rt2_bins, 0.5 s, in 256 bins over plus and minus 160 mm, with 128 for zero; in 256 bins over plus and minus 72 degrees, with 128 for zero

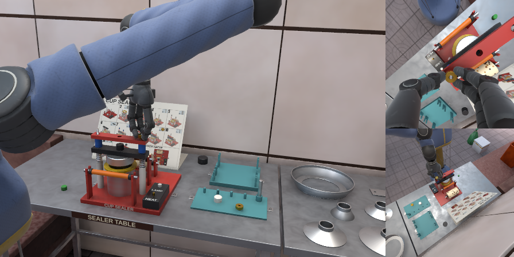R 597 -295 259, 0 0 -100, 66 75 0, 14, tips 0 -19 177, 15 17 178, -15 18 178. Base. Camera -452 -700 659, 93 20 -32, 22 -97 4

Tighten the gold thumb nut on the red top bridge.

0 127 129 129 128 129 50 255 128 128 128 128 128 128 128 128 128 128 128 128
